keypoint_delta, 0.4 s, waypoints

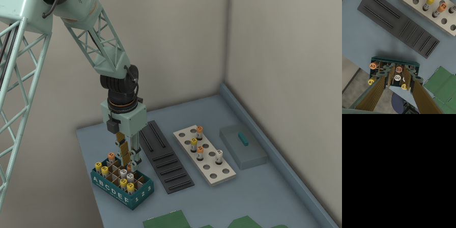R -167 1056 1055, 0 100 0, 77 0 -64, 32. Base. Camera 1165, -2 63 78, 100 3 0

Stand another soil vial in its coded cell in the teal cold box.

R636483556510500509492500492
